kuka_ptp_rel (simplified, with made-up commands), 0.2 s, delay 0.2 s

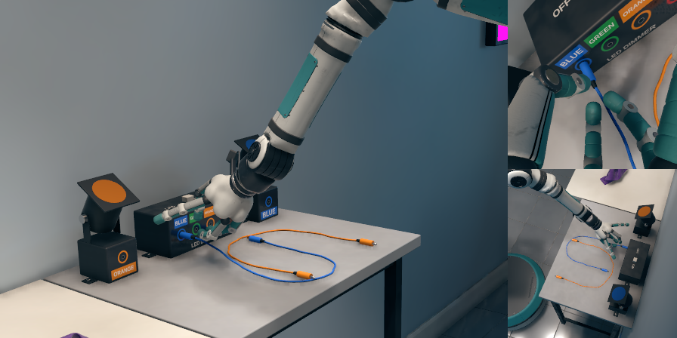R joints -13 61 89 60 -27 145, 796 71 930, 72 -24 -65, -61 21 -76, 22, tips 0 -17 145, 104 -34 136, 12 17 146, -11 17 146, -104 -34 136. Torso joints 817. Base. Camera 81 1408 1399, 40 -89 -23, -92 -40 -3

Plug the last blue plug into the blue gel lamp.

PTP_REL {A1 3.67, A2 -2.91, A3 6.07, A4 -6.08, A5 -0.23, A6 4.86}
GRIP(22.5)
SET_thumb({thumb_x 0.0, thumb_y -1.0, thumb_z 0.6})
SET_little({little_x -1.3, little_y -0.3, little_z -1.1})
